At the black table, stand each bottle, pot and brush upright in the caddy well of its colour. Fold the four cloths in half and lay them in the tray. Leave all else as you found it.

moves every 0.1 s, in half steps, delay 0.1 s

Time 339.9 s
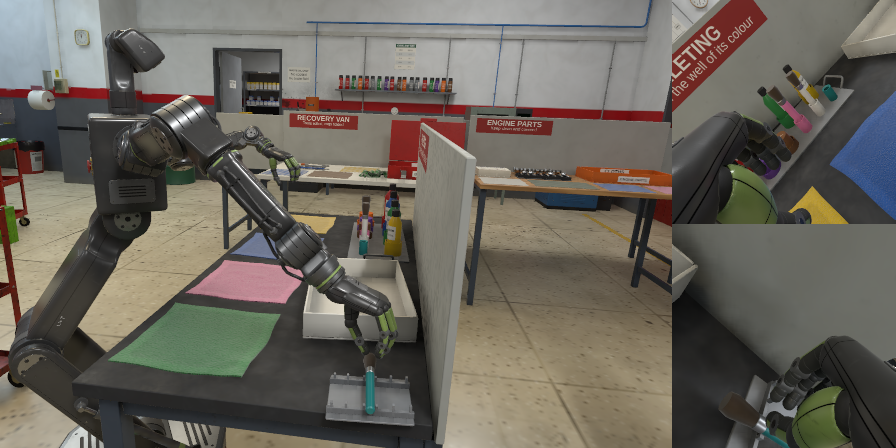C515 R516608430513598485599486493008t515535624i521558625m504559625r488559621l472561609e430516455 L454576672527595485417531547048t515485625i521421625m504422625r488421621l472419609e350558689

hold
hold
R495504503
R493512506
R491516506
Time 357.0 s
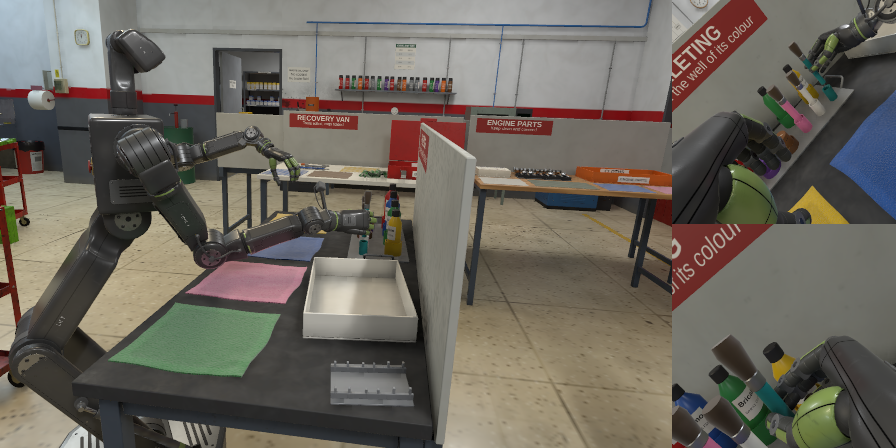C515 R524592604537527589593486465009t515534624i520559626m504558625r488553621l472554610e414603549 L454576672527595485417531547048t515485625i521421625m504422625r488421621l472419609e350558689

R498498499
R498504499502500500500
R498510499503500497500t499516494i500489496m500495498e501506481
R498514499503500497500e504508474
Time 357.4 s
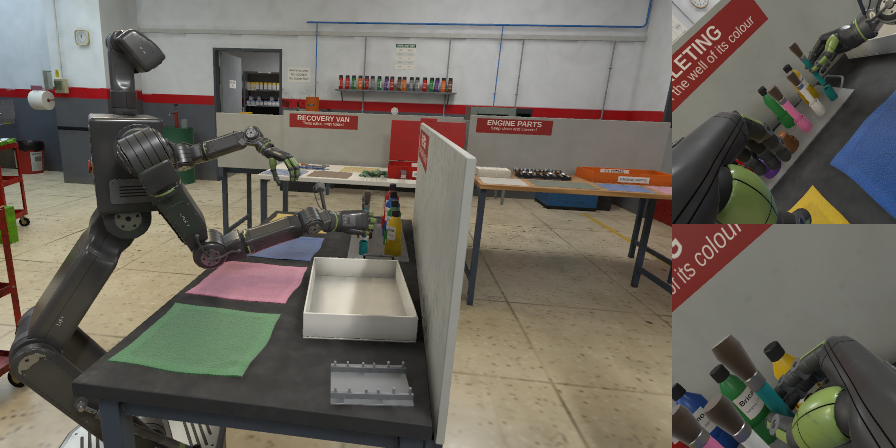C515 R524593605537526589593486465009t515534624i520559626m504558625r488553621l472554610e414603549 L454576672527595485417531547048t515485625i521421625m504422625r488421621l472419609e350558689

R497516497503500497500e504506476
R497516497e504506483
R499514496e506504484
R500516498e506504484
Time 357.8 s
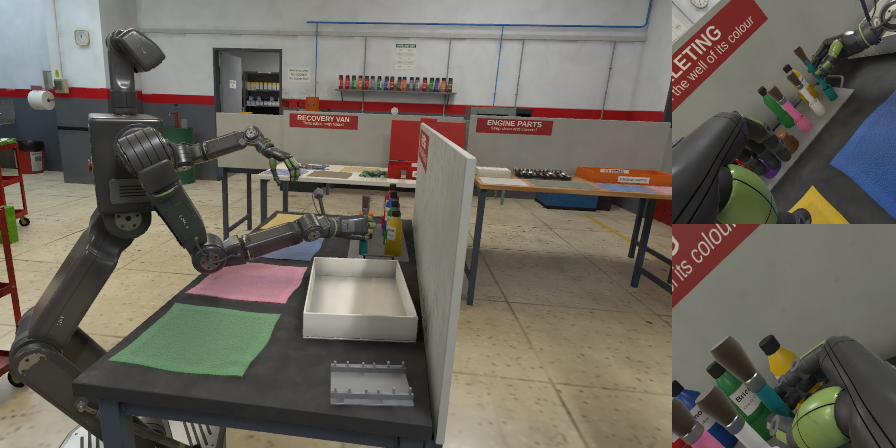C515 R524597605538524589592485465009t514534624i521559626m504558625r488554621l472554610e414605544 L454576672527595485417531547048t515485625i521421625m504422625r488421621l472419609e350558689

R500514498e507502486
R500514498e507502486
R499512496e505500488
Re504500493
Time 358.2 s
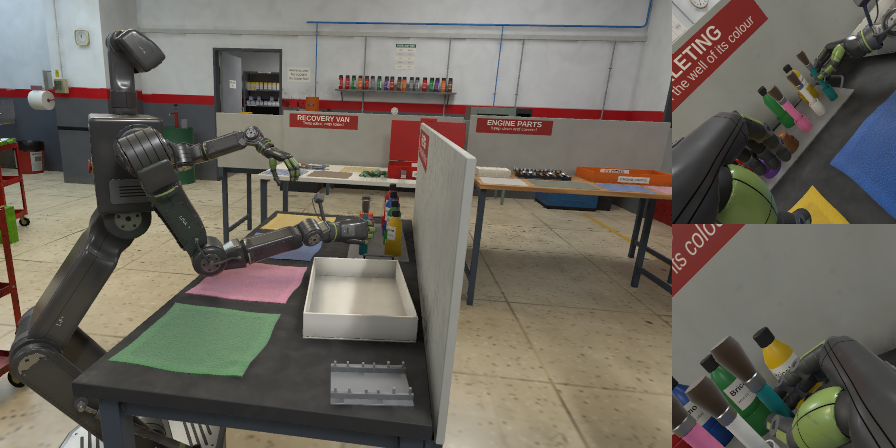C515 R524600605538524589592485465009t514534624i521559626m504558625r488554621l472554610e415606541 L454576672527595485417531547048t515485625i521421625m504422625r488421621l472419609e350558689

hold
hold
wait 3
R501498498
hold
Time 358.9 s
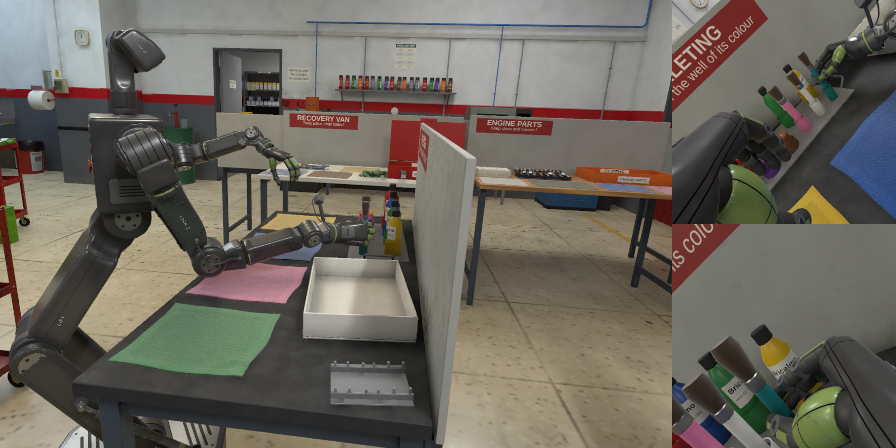C515 R524601605538524589592485465009t514534624i521559626m504558625r488554621l472554610e415606540 L454576672527595485417531547048t515485625i521421625m504422625r488421621l472419609e350558689

R501496496
hold
hold
Rt500513497i500492498m501497499
Rt500504499i500497499m500499499r500499500
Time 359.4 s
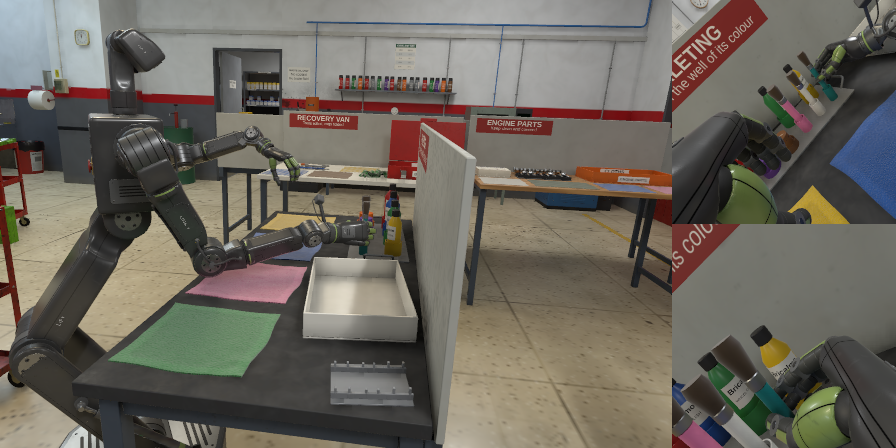C515 R524601605538524589592485465009t514534624i521559626m504558625r488553621l472554610e416606540 L454576672527595485417531547048t515485625i521421625m504422625r488421621l472419609e350558689

Rt500499500i500501500m500501500r500501500l500501500
Rt500497500i500503500m500503500r500504500l500504500
Rt500496500i500505500m500505500r500506500l500506500
Rt500487499i500512499m500512500r500517500l499518500
